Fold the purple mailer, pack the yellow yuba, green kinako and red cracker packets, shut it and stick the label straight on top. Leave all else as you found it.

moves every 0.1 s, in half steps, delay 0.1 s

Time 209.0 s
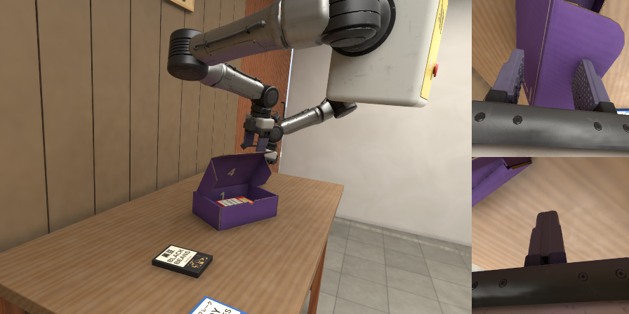C512 R532583549483597481468513594000e612503572 L520547506491599511561514422056e470481443

R457516483483464489500
R457516468482464491500
R457518461483466489500 L502504499
R460516457486472490500 L504514495504500502500
R467516457490478492500 L508526490509500506500
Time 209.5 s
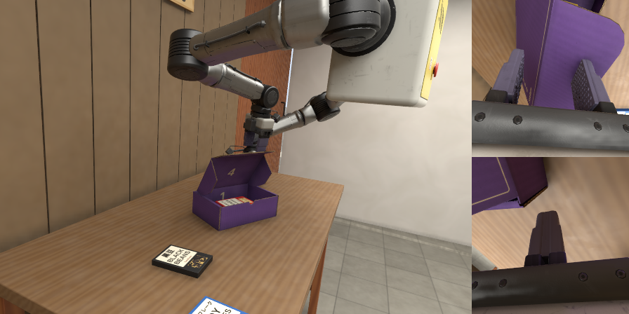C512 R520587544501593463442531575000e593508566 L520547506491599511561514422056e471481443

R474514460 L511534488510500508500
R479514464 L511538488510500508500e504516499
R487508477500500500500 L508540490510500508500
L506540494510500508500
L502526496506500506500
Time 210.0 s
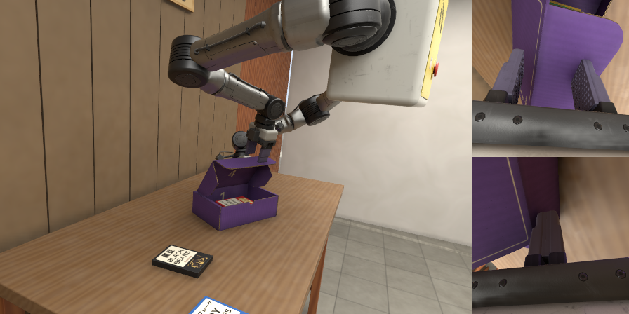C512 R513591535509591459436537568000e582512560 L523556503485597519560525424056e472487443

hold
L498502501
hold
L498506501501500502500
L500520500505500504500
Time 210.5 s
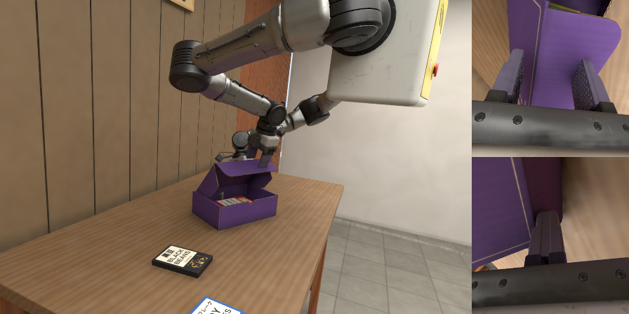C512 R513591535509591459436537568000e582512560 L523558503483596521560527424056e472488443

L501534497509500506500
L499542498511500509500
L498544501511500509500
L495542503511500509500
L494542506511500509500
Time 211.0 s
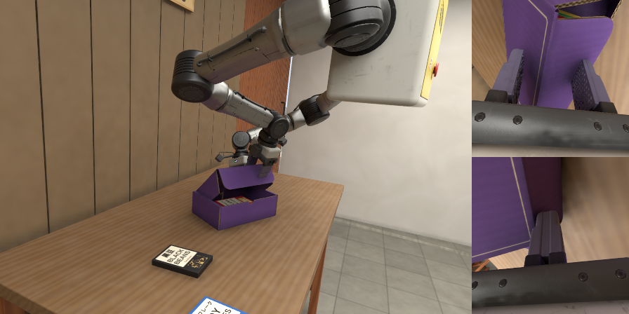C512 R513591535508591459436537568000e582512560 L524568502478593529557537427057e474495442

L495544503510500508500
L499546498507500507505
L501544494506498506500
L506542491505498504517e513526498
L511528483499500498500
